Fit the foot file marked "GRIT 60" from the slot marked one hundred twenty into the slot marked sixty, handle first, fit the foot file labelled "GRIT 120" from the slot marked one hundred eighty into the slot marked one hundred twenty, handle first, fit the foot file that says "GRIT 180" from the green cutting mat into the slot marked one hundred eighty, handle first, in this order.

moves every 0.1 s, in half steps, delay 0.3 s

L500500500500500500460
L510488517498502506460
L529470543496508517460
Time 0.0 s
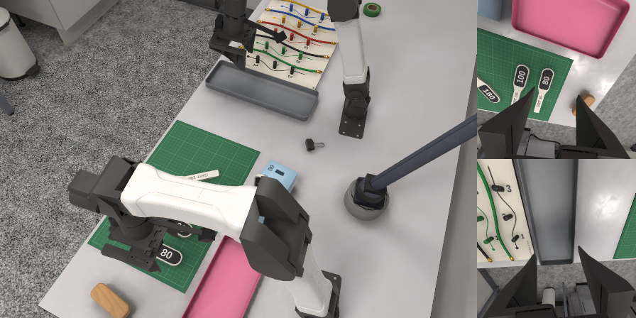C557 R507683451502600499471499404075 L465684310502600500471501404075

L550450572495512528478
L571434596496516538500
L586428601502516544500
L601430597506516545500
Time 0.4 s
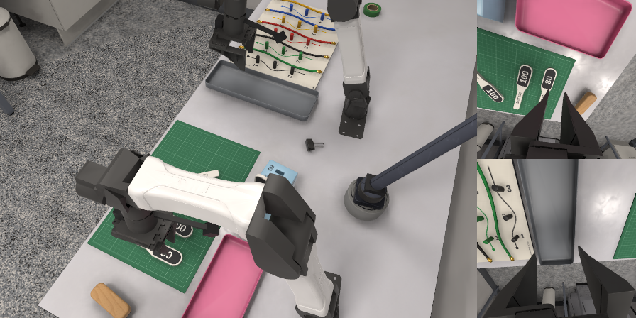C557 R507683451502600499471499404075 L467682314497600499469498405022

L617432588513516545500
L631434578521518543500
L637436561530518542500
L635442543538516537500
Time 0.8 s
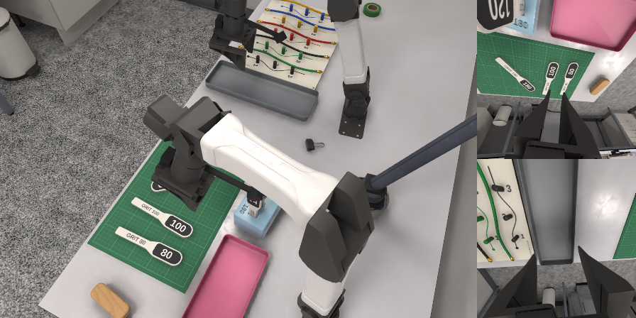C557 R507683451502600499471499404075 L482670332472596503460491409022

L611460524534512528500
L574486511524508518500
L539502502512502511500
L519508501
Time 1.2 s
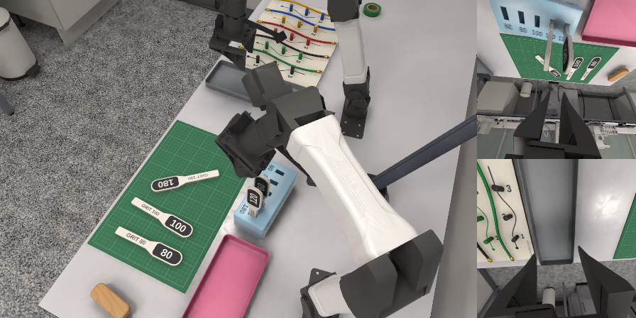C557 R507683451502600499471499404075 L504659343453585525451498413022

hold
hold
hold
hold
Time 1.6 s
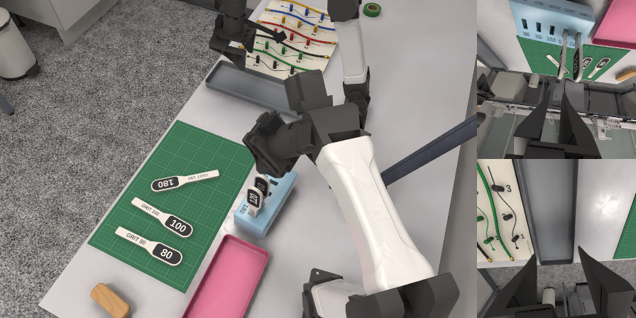C557 R507683451502600499471499404075 L511659344449580532449502414022

hold
L497506498503500499500
L493518496504500498500
L493532496503502495500
L494544498
L496550499
L500554500502500501500
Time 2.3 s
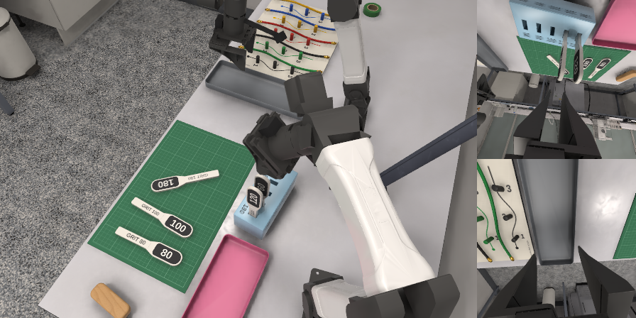C557 R507683451502600499471499404075 L511660344449580532449502414022

L502550497
L502542497
L499526497
hold
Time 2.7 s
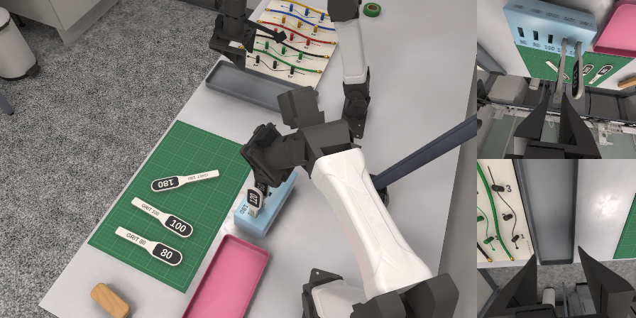C557 R507683451502600499471499404075 L511667344451581533449504414022

hold
hold
L500502500502500501478
hold
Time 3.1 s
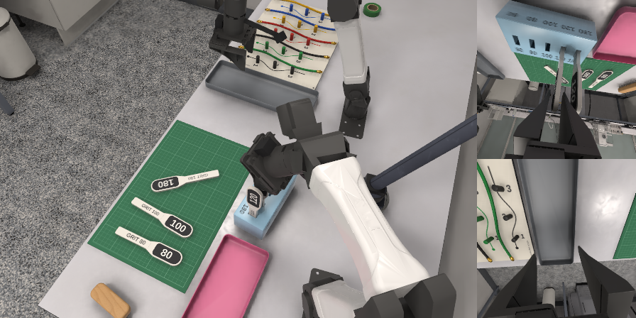C557 R507683451502600499471499404075 L511674343451581533449504414022

hold
hold
hold
hold
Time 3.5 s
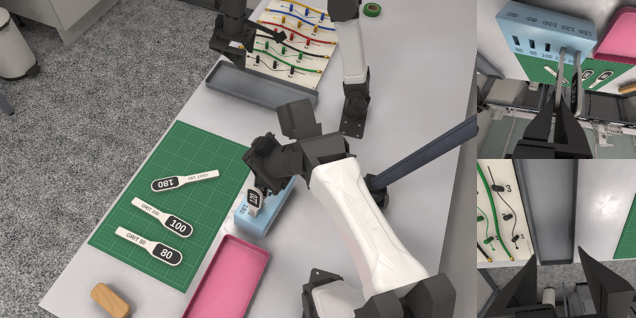C557 R507683451502600499471499404075 L511674343451581533449504414007

L497482498502498501500
L496460499500498500500
L497430501
L498412503
L505412511
L516422523499500502500
L534442549
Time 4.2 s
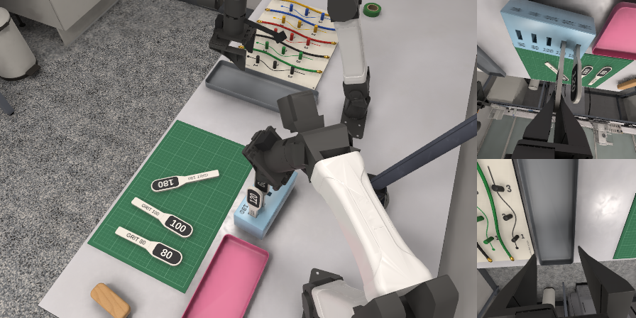C557 R507683451502600499471499404075 L511669343451581532449503414007

L552464576499500502500
L557486591499498502500
L557504591
L541518571499498502500
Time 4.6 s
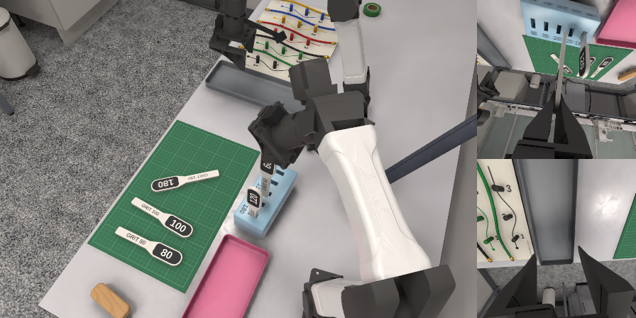C557 R507683451502600499471499404075 L513656347450581532449503414007

L528524548499500502500
L513518528499500502500
hold
hold
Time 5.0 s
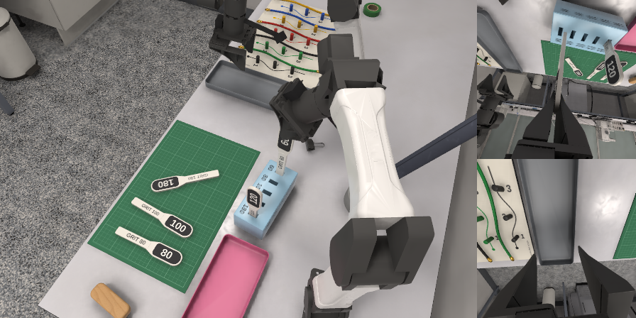C557 R507683451502600499471499404075 L523657361450581531449501414007

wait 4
L494504508500500500500
L489508509499500497500
L488508507502500497500
L488506504504500498500
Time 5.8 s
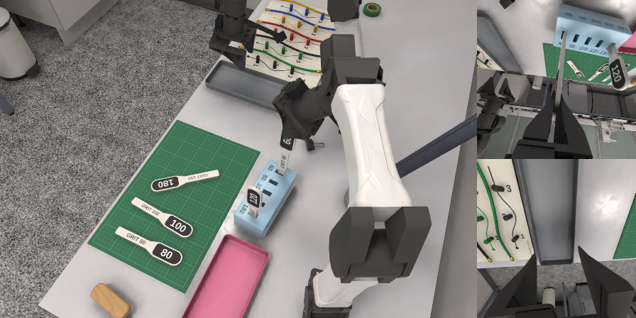C557 R507683451502600499471499404075 L524658363450581530449501414007

L493512500506500499500
L497514498
L498508499
hold
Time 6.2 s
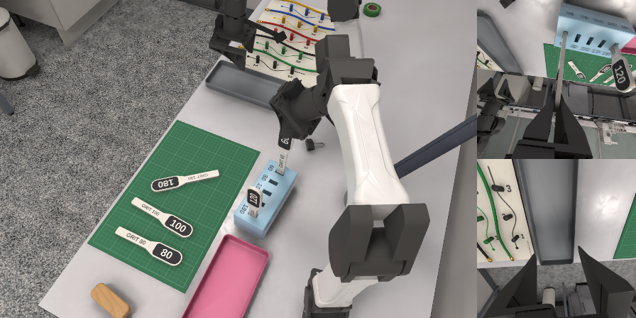C557 R507683451502600499471499404075 L523660364451582530449502414007

hold
L498512499
L496528499
L496546499502498501500
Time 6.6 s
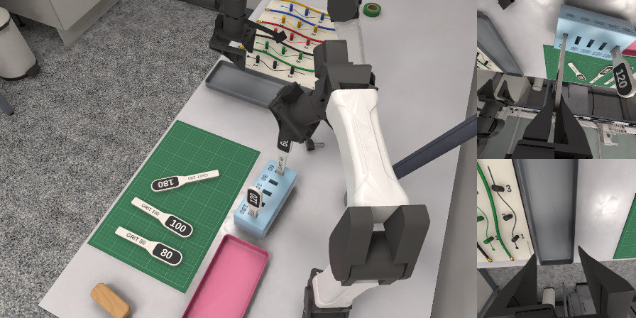C557 R507683451502600499471499404075 L523662364451582531449503414007

L496554502
L497548501
L497532501
L496514499
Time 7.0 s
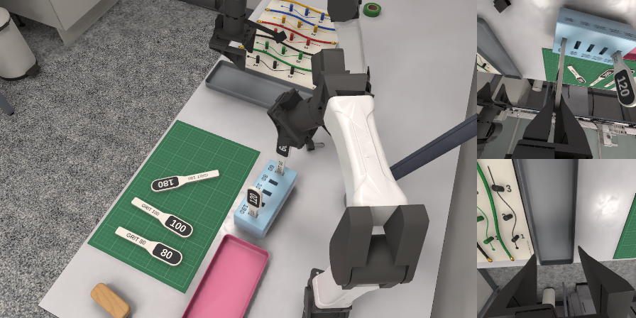C557 R507683451502600499471499404075 L523667364451582531449502414007

hold
hold
L497500498503498502515
hold
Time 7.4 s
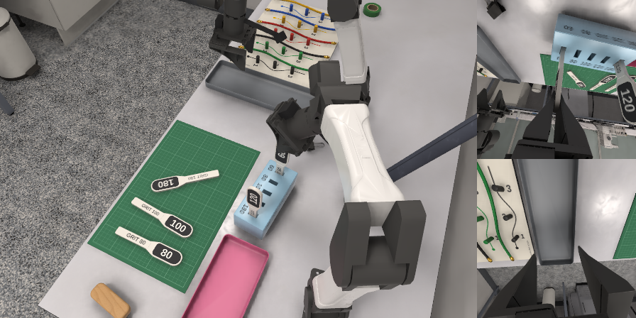C557 R507683451502600499471499404075 L523673364451582531449502414007

L496500499
hold
L497494501502500501500
L496478502500500500500
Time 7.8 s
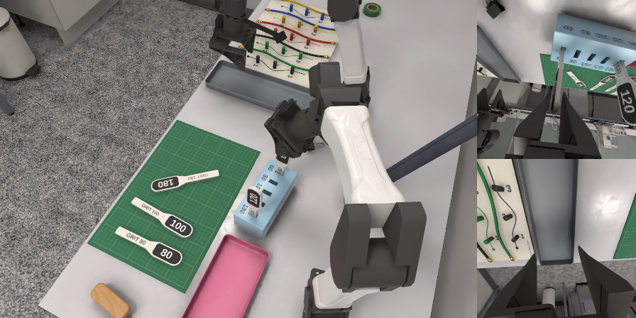C557 R507683451502600499471499404075 L523673364451581531449503414022

L498458503498500499500
L494436501
L489426495499500497500
L470438466
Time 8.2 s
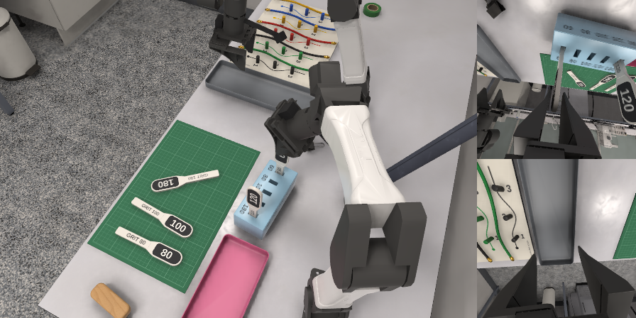C557 R507683451502600499471499404075 L522673364451581531449502414022

L453454437499500494500
L441468412502500494500
L438474398
L447492389503502495500
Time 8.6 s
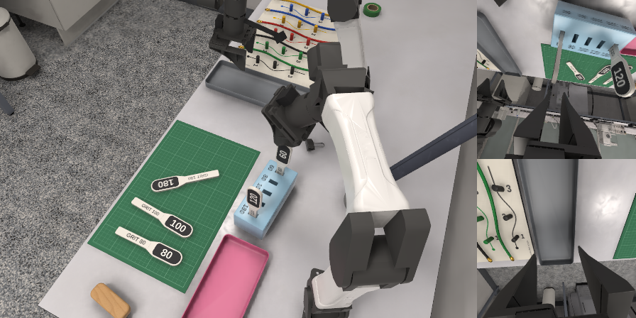C557 R507683451502600499471499404075 L519662362452582530450502414022

L459508396
L476524424499504497500
L488528453
L496522478
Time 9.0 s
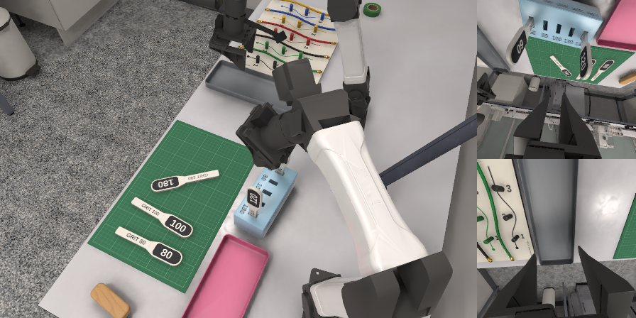C557 R507683451502600499471499404075 L509658345454583531450505414022

L498512492
hold
hold
hold
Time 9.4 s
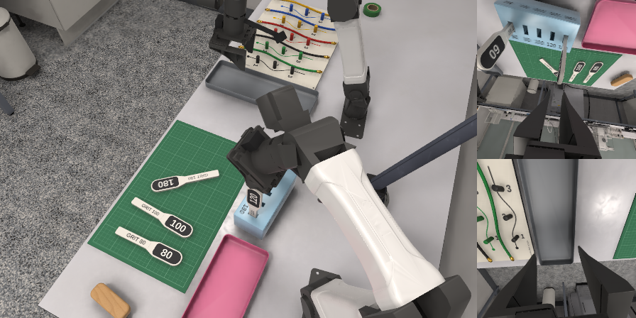C557 R507683451502600499471499404075 L507662337455584531449505414022

hold
hold
hold
L498512496500500500500
L498526496500498500500
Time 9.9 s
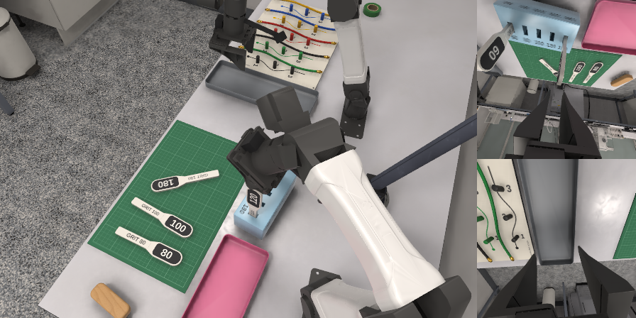C557 R507683451502600499471499404075 L507662337455584531449505414022

L498544496
L497554498500498500500
L497554498
L497546498
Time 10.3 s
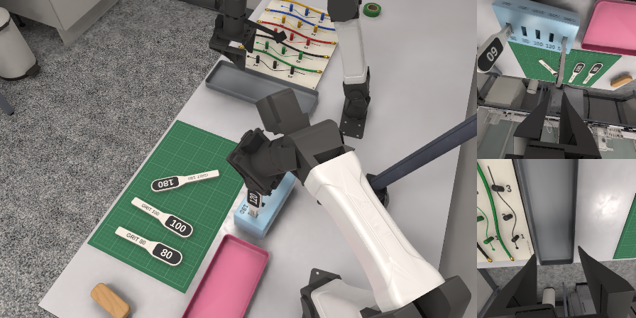C557 R507683451502600499471499404075 L507664337455584531449504414022

L498530496
hold
hold
hold
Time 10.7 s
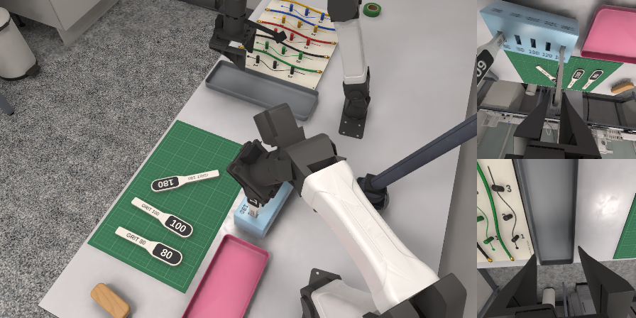C557 R507683451502600499471499404075 L507673337455584530450504414022

L498502499502500501478
hold
hold
hold
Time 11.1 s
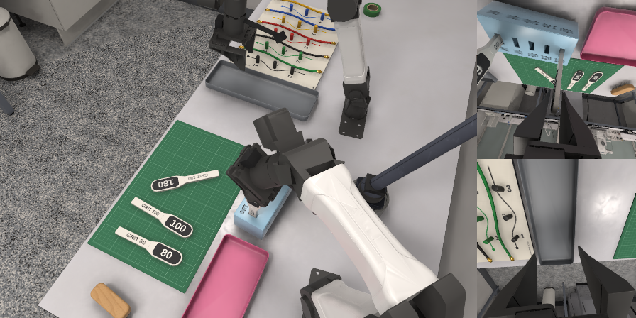C557 R507683451502600499471499404075 L507674337455584530450504414022

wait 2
L500484500500502500500
L501464503
L498438506
L497420508
L502414511
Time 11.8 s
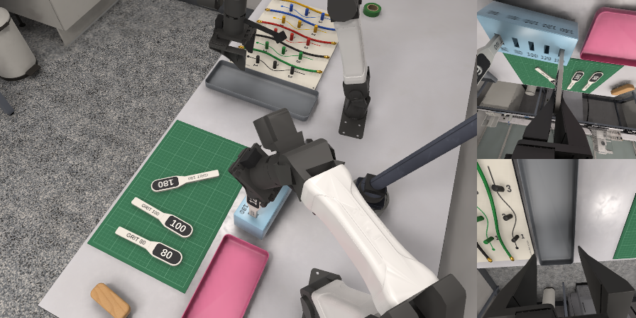C557 R507683451502600499471499404075 L507674336455584530449504414007

L509418516
L516438530
L523464542
L520496538499498502500
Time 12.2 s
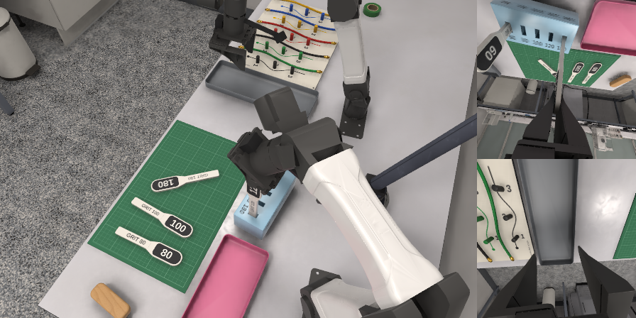C557 R507683451502600499471499404075 L507663337455584530449504414007

L513514528497498501500
L506514516
hold
hold
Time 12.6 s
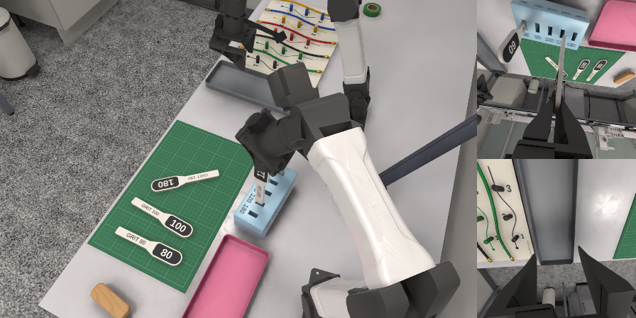C557 R507683451502600499471499404075 L510657343456585530449503414007

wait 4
L499506502501498503500
L498508499
L498510499
L501512498
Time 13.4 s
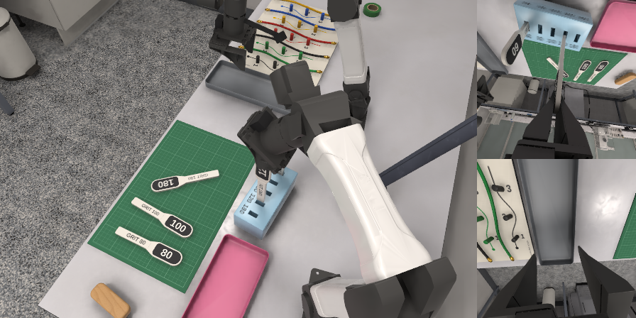C557 R507683451502600499471499404075 L511657344456585530449504414007

L500514500
L500516500
L500516500
L500516500
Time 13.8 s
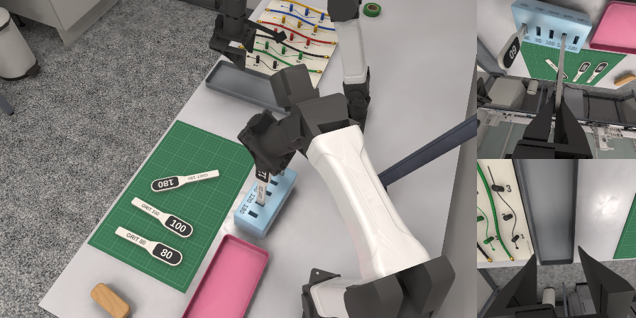C557 R507683451502600499471499404075 L511659344455585529450503414007

hold
hold
hold
hold
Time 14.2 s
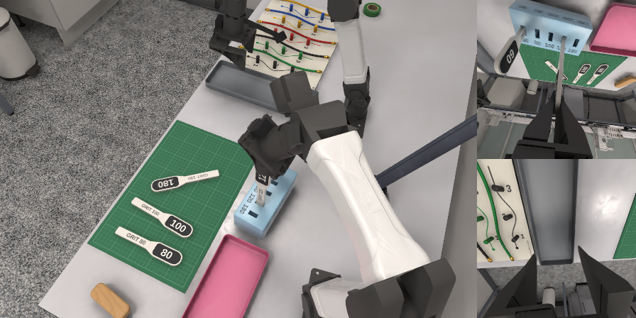C557 R507683451502600499471499404075 L511662344455585529450503414007

L499516502
L499534502
L498552499
L498556499
L498546499502498504500
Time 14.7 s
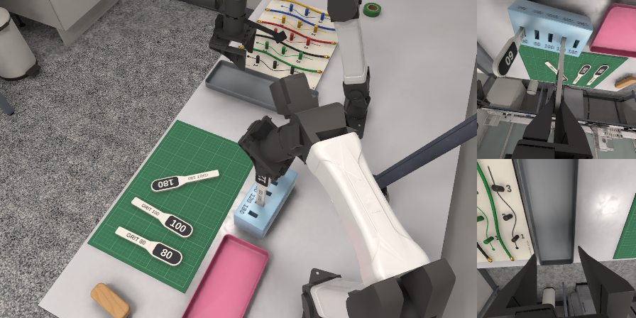C557 R507683451502600499471499404075 L511663344455585529450503414007

L497532498
hold
hold
hold
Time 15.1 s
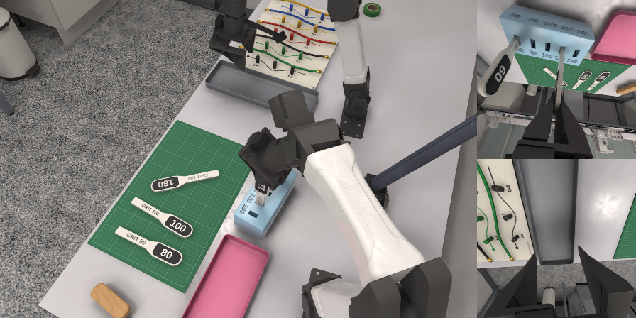C557 R507683451502600499471499404075 L511673344455585529450503414007

R500500500500500500469 L498506499500498500515
hold
hold
hold
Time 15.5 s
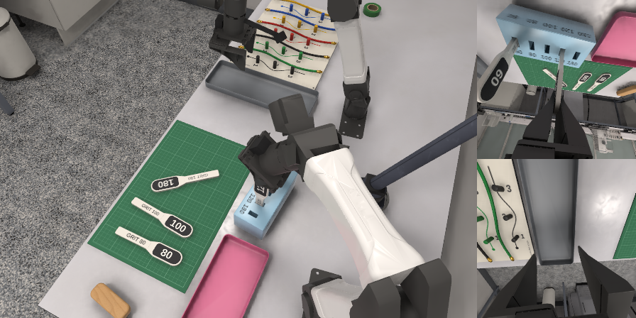C557 R507683451502600499471499404075 L511674344454584529450503413007

R483504489502496504500 L500492500
R456510468504490508500 L500470500500500500500
R426518441508484513500 L497444501
R405526412509478518500 L491424503501498498500
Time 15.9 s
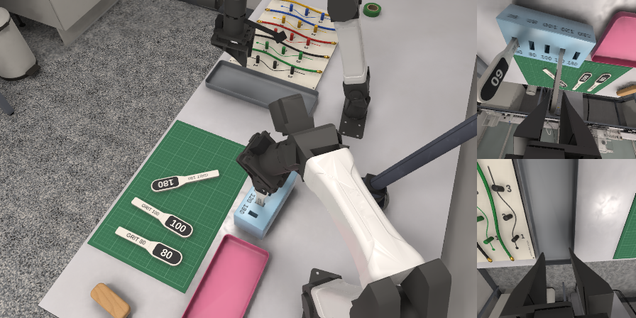C557 R507683451502600499471499404044 L511674344454584529450503413022

R398530393510474521500 L471428504503492495500
R398528383507474522500 L438450502504484486500
R405524376506476523500 L402476495506474480500
R414522370503476524500 L372496486511470476500
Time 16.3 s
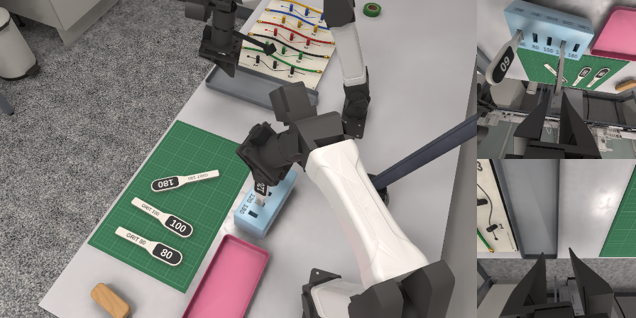C557 R496686441494600502481501402044 L510666344455584529451504413022

R425520361502476523500 L360508471514468476500
R436522356502476523500 L360514457516468477500
R447524349500476522500 L369518444516468477500
R459522345498478521500 L375524431517470478500
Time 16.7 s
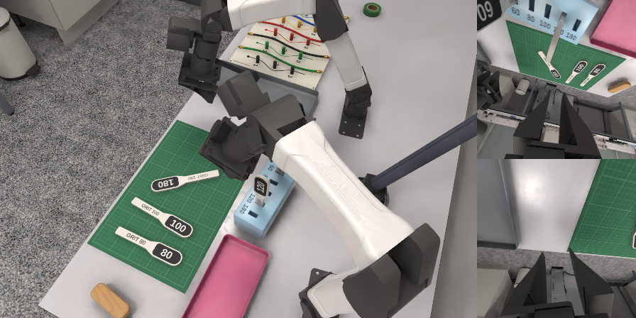C557 R481690421480598503496502400044 L494662343461588526466512407022

R468520343497478522500 L389528425516472480500
R476516342495478521500 L409530424515476481500
R485520350495480518500 L435524439512482486500
R494530366496482514500 L462514463508490491500
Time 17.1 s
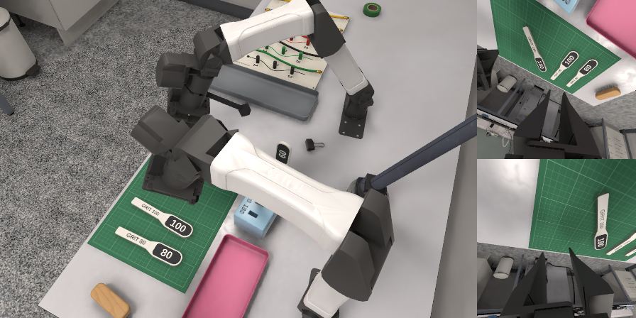C557 R473693396469595499510502400044 L473666333469591527487524404022

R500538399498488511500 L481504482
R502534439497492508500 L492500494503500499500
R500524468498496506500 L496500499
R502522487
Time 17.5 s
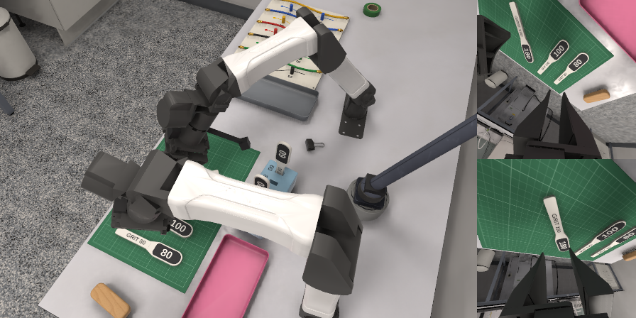C557 R471696372460591492521500402044 L463670324473592529499530405022

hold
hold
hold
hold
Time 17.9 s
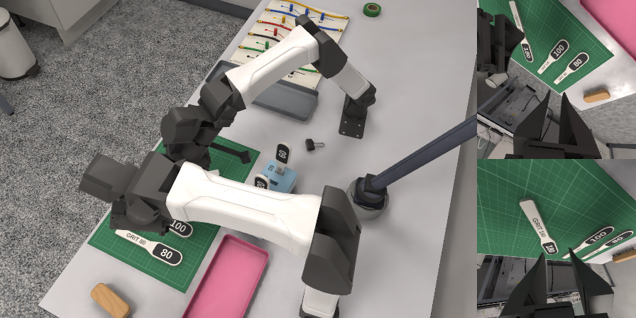C557 R471699366457590489524500403044 L463670323473592529499530405022

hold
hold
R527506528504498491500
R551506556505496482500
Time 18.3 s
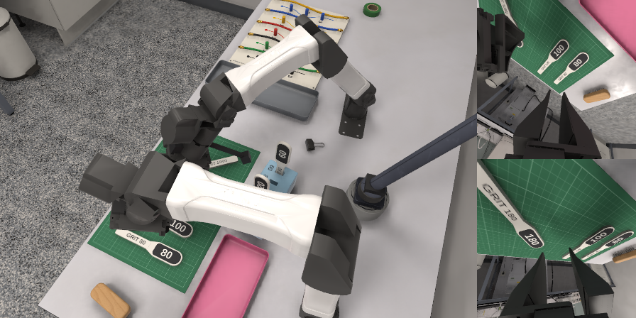C557 R471699366457590489524500403044 L463670323473592529499530405022

R573502571506494477500
R571494570505494479500
R549488550502496487500
hold
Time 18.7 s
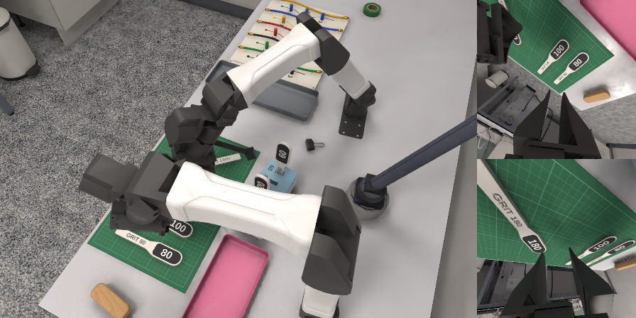C557 R474701370462592490525500403044 L463670323473592529499530405022

R512490511
hold
R507496507
hold
